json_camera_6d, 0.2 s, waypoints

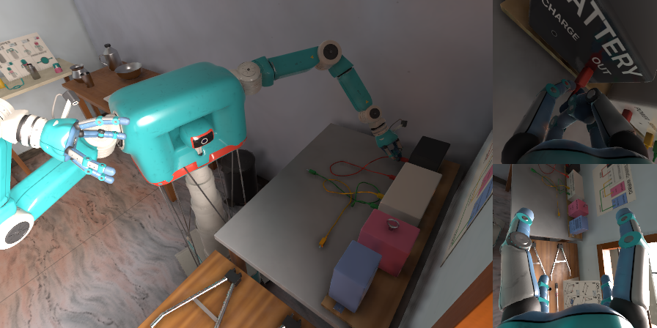R -271 -26 579, 89 25 39, 21 53 -82, 126, tips 0 -73 123, 72 0 123, 0 72 123, -72 0 123. L 618 -27 1136, 59 80 11, 49 -25 -83, 0, tips 0 -16 98, 7 0 124, 0 16 74, -8 0 124. Base. Camera 834, -10 -75 -65
{"right": {"position": [-0.271, -0.026, 0.579], "rotation": [0.412, -0.811, -0.416, 0.212, 0.529, -0.822], "gripper": 0.126, "thumb": [0.000, -0.073, 0.123], "index": [0.072, 0.000, 0.123], "middle": [0.000, 0.072, 0.123], "ring": [-0.072, 0.000, 0.123]}, "left": {"position": [0.618, -0.027, 1.136], "rotation": [0.637, -0.547, 0.543, 0.494, -0.252, -0.832], "gripper": 0.000, "thumb": [0.000, -0.016, 0.098], "index": [0.007, 0.000, 0.124], "middle": [0.000, 0.016, 0.074], "ring": [-0.008, 0.000, 0.124]}, "base": [0.000, 0.000, 0.000]}

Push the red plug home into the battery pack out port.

{"right": {"position": [-0.270, -0.025, 0.579], "rotation": [0.412, -0.810, -0.416, 0.212, 0.530, -0.821], "gripper": 0.126, "thumb": [0.000, -0.073, 0.123], "index": [0.072, 0.000, 0.123], "middle": [0.000, 0.072, 0.123], "ring": [-0.072, 0.000, 0.123]}, "left": {"position": [0.620, -0.025, 1.132], "rotation": [0.640, -0.545, 0.541, 0.487, -0.256, -0.835], "gripper": 0.000, "thumb": [0.000, -0.024, 0.085], "index": [0.006, 0.000, 0.122], "middle": [0.000, 0.017, 0.079], "ring": [-0.006, 0.000, 0.122]}, "base": [0.000, 0.000, 0.000]}
